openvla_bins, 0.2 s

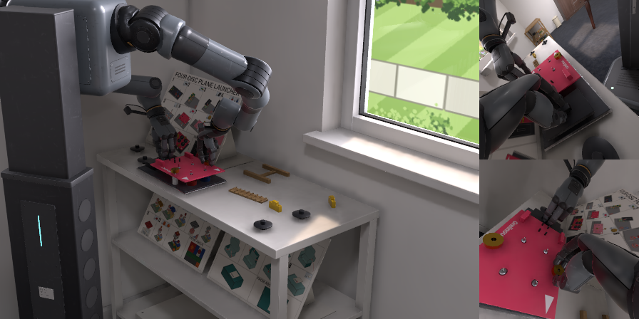R -108 2 2287, -1 94 34, -48 -30 82, 19, tips 12 27 122, 25 61 124, 6 64 125, -14 43 57. L -263 -14 2376, 0 94 34, -64 -26 73, 9, tips 16 -33 123, 24 -57 125, 6 -58 125, -14 -43 56. Base. Camera 849, 0 -94 -34

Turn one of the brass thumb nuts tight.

128 128 128 128 128 128 57 128 126 128 128 129 128 128 129 128 128 128 128 128 128 128 128 128 128 0 128 128 128 128 128 128 128 128 128 128 128 128 128 128 128
